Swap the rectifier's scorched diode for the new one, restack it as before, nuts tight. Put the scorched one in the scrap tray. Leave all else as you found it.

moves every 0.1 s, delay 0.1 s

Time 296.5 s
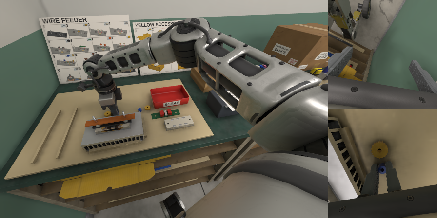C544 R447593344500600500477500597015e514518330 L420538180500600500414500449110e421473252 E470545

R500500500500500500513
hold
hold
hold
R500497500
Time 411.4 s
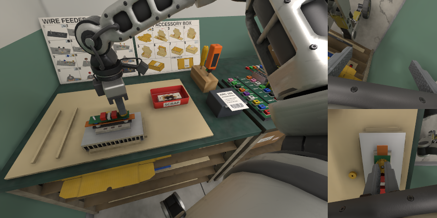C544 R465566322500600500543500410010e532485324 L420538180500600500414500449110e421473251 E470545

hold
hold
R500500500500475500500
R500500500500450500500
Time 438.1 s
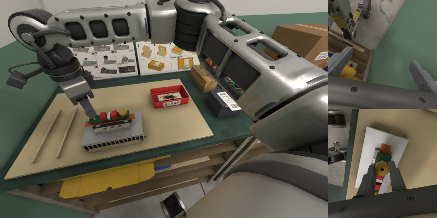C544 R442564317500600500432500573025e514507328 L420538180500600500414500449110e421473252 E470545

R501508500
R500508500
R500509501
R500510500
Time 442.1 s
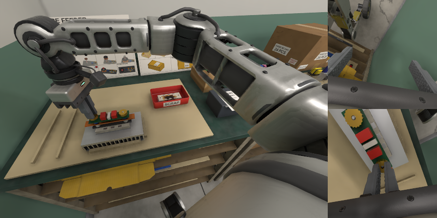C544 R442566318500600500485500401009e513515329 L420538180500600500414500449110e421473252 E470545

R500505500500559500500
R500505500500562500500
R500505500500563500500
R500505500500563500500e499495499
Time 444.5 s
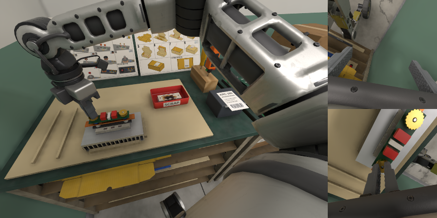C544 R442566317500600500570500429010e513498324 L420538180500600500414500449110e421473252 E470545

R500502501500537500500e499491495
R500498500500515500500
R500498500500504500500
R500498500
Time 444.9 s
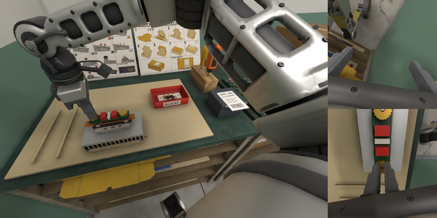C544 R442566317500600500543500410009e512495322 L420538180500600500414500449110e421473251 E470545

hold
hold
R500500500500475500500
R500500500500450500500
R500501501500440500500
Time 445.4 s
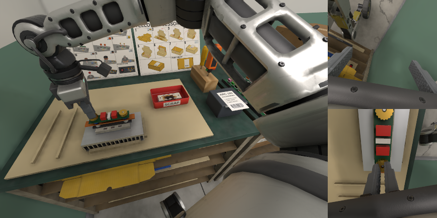C544 R442566317500600500564500423009e513497324 L420538180500600500414500449110e421473252 E470545

R500500500500440500500
R500500500500439500500
R500500500500439500500
R500500500500439500500
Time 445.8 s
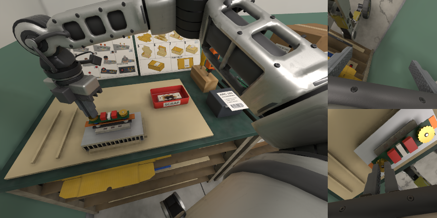C544 R442566317500600500599500489009e513501325 L420538180500600500414500449110e421473251 E470545

R500500500500439500500
R500501500500439500500
R500500500500439500500e500506502
R500500500500439500500
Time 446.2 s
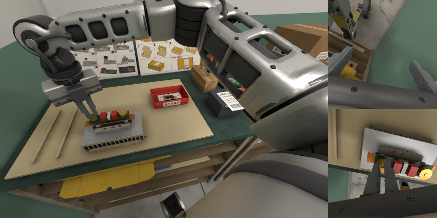C544 R442566317500600500570500571009e513505327 L420538180500600500414500449110e421473251 E470545

R500500500500439501500
R500501500500439500500
R500500500500439500500
R499500500500439500500
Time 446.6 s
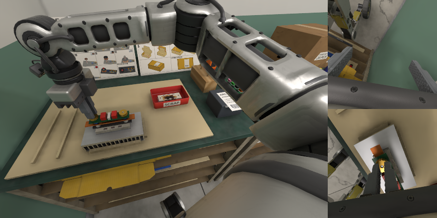C544 R442566317500600500477500597009e513509328 L420538180500600500414500449110e421473251 E470545

R500500500500439500500
R500500500500439500500
R500500500500439500500e500501500
R500501500500439500500
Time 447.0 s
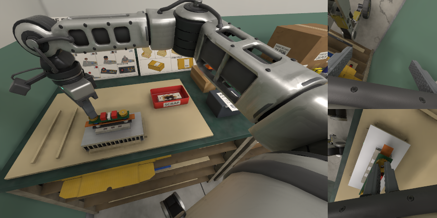C544 R442566317500600500410500543009e513511328 L420538180500600500414500449110e421473251 E470545

R500500500500439500500
R500500500500439500500
R500500500500439500500
R500500500500439500500
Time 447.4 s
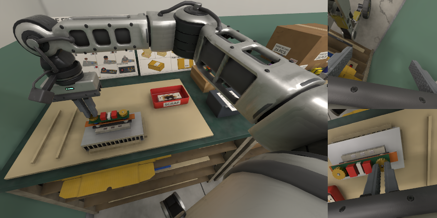C544 R442566317500600500406500467009e513513329 L420538180500600500414500449110e421473251 E470545

R500500500500439500500
R500500500500439500500
R500501500500443500500
R500504500500464500500
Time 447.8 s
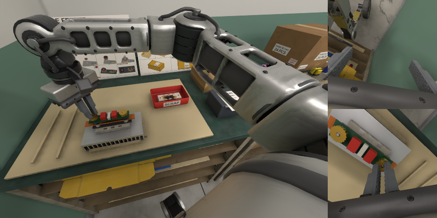C544 R442566317500600500467500406009e513515329 L420538180500600500414500449110e421473251 E470545

R500507500500490500500
R500505500500522500500
R500505500500548500500
R500505500500560500500e499495499
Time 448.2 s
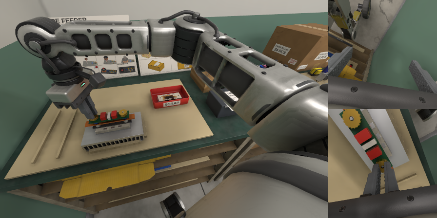C544 R442566318500600500486500401009e513516329 L420538180500600500414500449110e421473252 E470545

R500505500500562500500
R500505500499562500500
R500505500499562500500
R499505500500563500500
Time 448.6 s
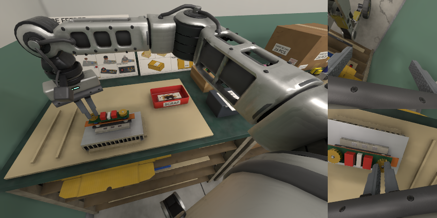C544 R442566318500600500410500457010e513513329 L420538180500600500414500449110e421473252 E470545

R499505500500563500500
R499505500500562500500
R499505500500562500500
R499505500500563500500
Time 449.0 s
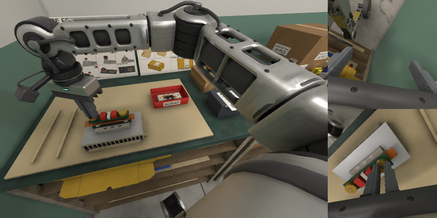C544 R442566318500600500406500534009e513512329 L420538180500600500414500449110e421473252 E470545

R499505500500563500500e500494499
R499505500500562500500e501494499
R499505500500562500500e501495499
R499505501500562500500e500493498
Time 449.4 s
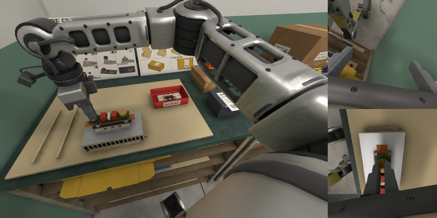C544 R442567317500600500478500598009e513509328 L420538180500600500414500449110e421473252 E470545

R499505501500563500500e500493498
R499505501500563500500
R499505501500563500500
R499505501500562500500
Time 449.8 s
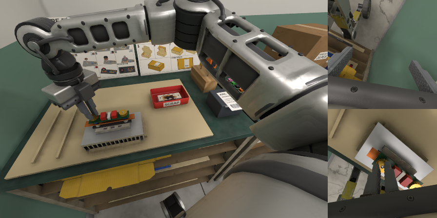C544 R442567317500600500554500584009e513506327 L420538180500600500414500449110e421473252 E470545

R500505501500562500500
R500505501500563500500
R500505501500563500500
R500505501500562500500
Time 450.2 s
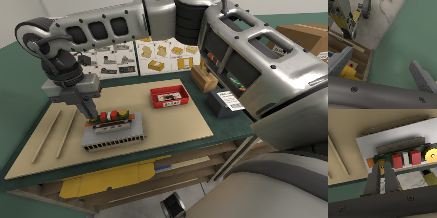C544 R442567317500600500599500510009e513503326 L420538180500600500414500449110e421473252 E470545

R500505501500562500500
R500505501500563500500
R500505501500559500500e498488494
R501502501500537500500e498490495
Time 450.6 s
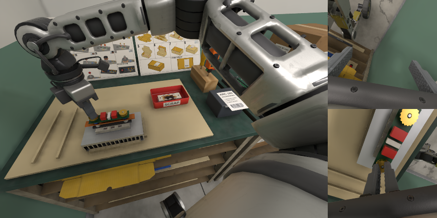C544 R442567317500600500570500429010e513500325 L420538180500600500414500449110e421473252 E470545

R501498500500515500500
hold
R500498500500501500500
hold
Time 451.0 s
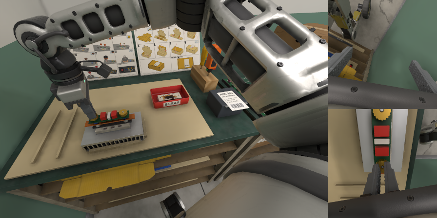C544 R442566317500600500543500410009e513497323 L420538180500600500414500449110e421473251 E470545

hold
R500500500500475500500
R500500500500450500500
R500500501500440500500
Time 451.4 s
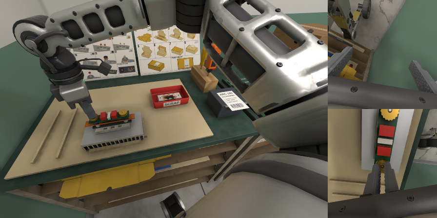C544 R442566317500600500572500430009e513499324 L420538180500600500414500449110e421473252 E470545

R499500500500439500500
R500500500500439500500
R500501500500439500500
R500500500500439500500
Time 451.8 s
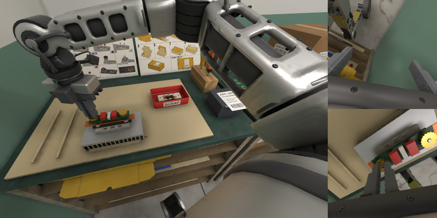C544 R442566317500600500600500501009e513502326 L420538180500600500414500449110e421473252 E470545

R500500500500439500500
R500500500500439501500
R500501500500439500500
R500500500500439500500
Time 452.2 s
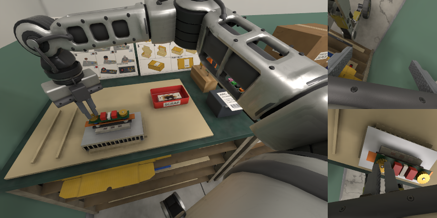C544 R442566317500600500562500579009e514506327 L420538180500600500414500449110e421473251 E470545

R500500500500439500500
R500500500500439500500e501503501
R500500500500439500500
R500500500500439500500
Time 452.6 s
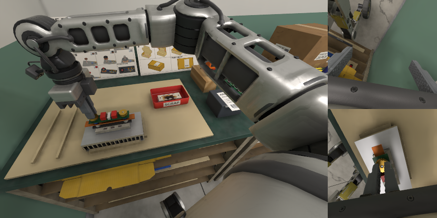C544 R442566317500600500466500594009e513509328 L420538180500600500414500449110e421473252 E470545

R500501500500439500500
R500500500500439500500
R500500500500439500500
R500500500500439500500
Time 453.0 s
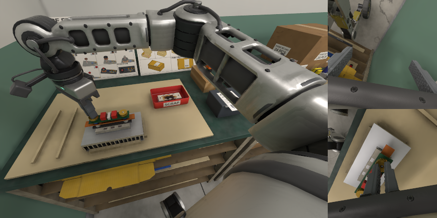C544 R442566317500600500410500543009e513512328 L420538180500600500414500449110e421473251 E470545

R500500500500439500500
R500500500500439500500
R500500500500439500500
R500500500500439500500
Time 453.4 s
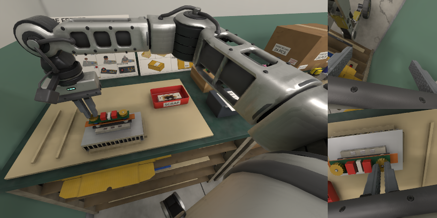C544 R442566317500600500416500446009e513515329 L420538180500600500414500449110e421473251 E470545

R500500500500439500500
R500500500500439500500
R500501500500443500500e500501500
R500504500500464500500
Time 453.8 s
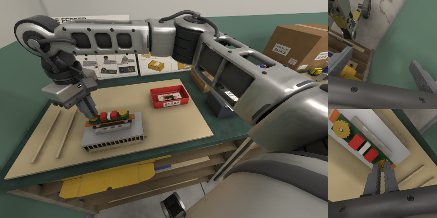C544 R442566317500600500487500401009e513516329 L420538180500600500414500449110e421473251 E470545

R500507500500490500500
R500506500500522500500
R500505500500548499500
R500505500500560499500
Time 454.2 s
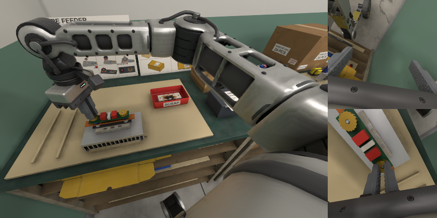C544 R442567318500600500476500403009e513516329 L420538180500600500414500449110e421473252 E470545

R500505500500562500500
R500505500500562500500
R500505500500563500500
R499505500500563500500e500495499
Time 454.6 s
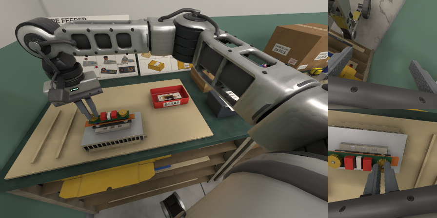C544 R442567318500600500410500457009e513515329 L420538180500600500414500449110e421473252 E470545

R499505500500562500500
R499505500500562500500
R499505500500562500500
R499505500500563500500
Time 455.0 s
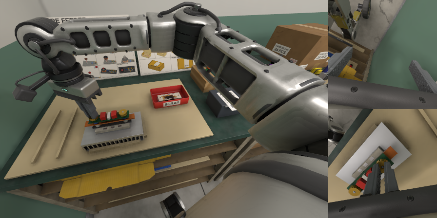C544 R442567317500600500410500544009e513513329 L420538180500600500414500449110e421473252 E470545

R499505501500563500500
R499505501500562500500
R499505501500562500500
R499505501500563500500
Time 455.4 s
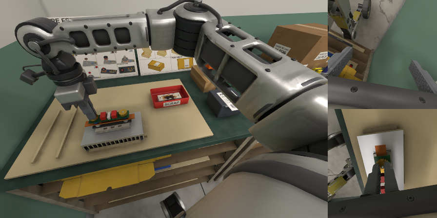C544 R442567317500600500489500599009e513510328 L420538180500600500414500449110e421473252 E470545

R500505501500563500500e500494499
R500505501500562500500e500491498
R500505501500562500500
R500505501500563500500
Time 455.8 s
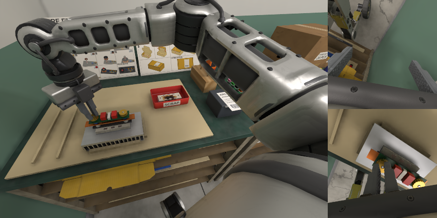C544 R442567317500600500563500578009e513508328 L420538180500600500414500449110e421473252 E470545

R500505501500563500500
R500505501500562500500
R500505501500562500500
R500505501500563500500
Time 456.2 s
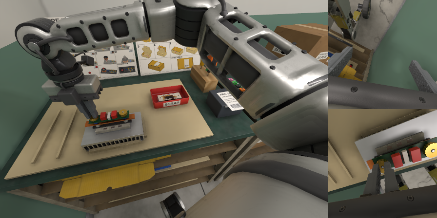C544 R442567317500600500599500488009e513504327 L420538180500600500414500449110e421473252 E470545

R500505501500563500500
R501505500500562500500
R501505500500558500500
R500502500500538500500
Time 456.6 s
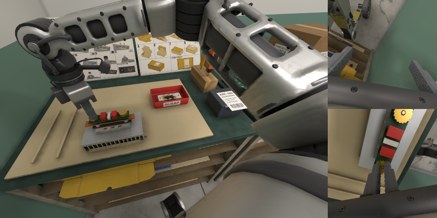C544 R442567317500600500562501422009e513501326 L420538180500600500414500449110e421473252 E470545

R500498500
hold
R500498500500501500500
hold
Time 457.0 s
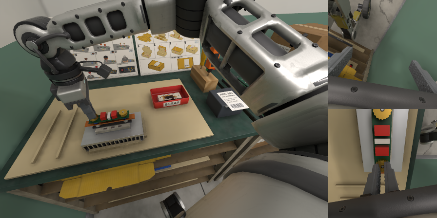C544 R442566317500600500543500410009e513500325 L420538180500600500414500449110e421473252 E470545

hold
R500500500500475500500
R500500500500450500500
R500500500500440500500
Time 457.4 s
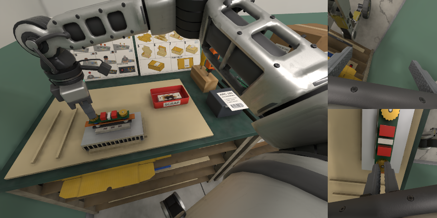C544 R442566317500600500563500423009e513500325 L420538180500600500414500449110e421473252 E470545

R500500500500439500500
R500500500500439500500
R500501500500439500500
R500500500500439500500e499504501
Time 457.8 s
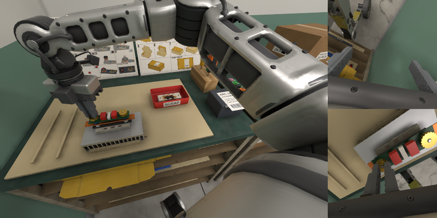C544 R442566317500600500600500501009e513505327 L420538180500600500414500449110e421473251 E470545

R500500500500439500500
R500500500500439500500
R500501500500439500500
R500500500500439500500
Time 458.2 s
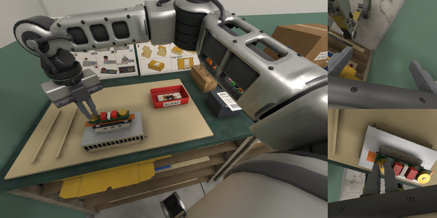C544 R442566317500600500562500579009e513507327 L420538180500600500414500449110e421473251 E470545

R500500500500439500500
R500500500500439501500
R500500500500439500500
R500500500500439500500
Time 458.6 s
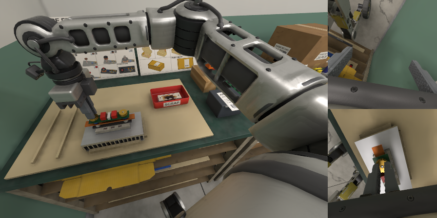C544 R442566317500600500466500594009e513511328 L420538180500600500414500449110e421473251 E470545

R500501500500439500500
R500501500500439500500
R500500500500439500500
R500500500500439500500
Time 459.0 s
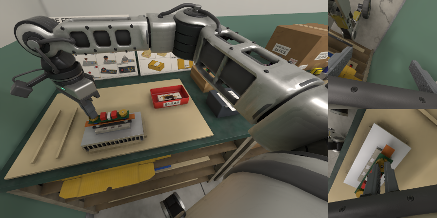C544 R442566317500600500410500543009e513513329 L420538180500600500414500449110e421473251 E470545

R500500500500439500500e500501500
R500500500500439500500
R500500500500439500500
R500500500500439500500
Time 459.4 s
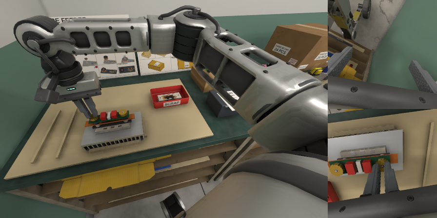C544 R442566317500600500410500456009e513514329 L420538180500600500414500449110e421473252 E470545

R500500500500439500500
R500500500500439500500
R500501500500443500500
R500504500500464500500
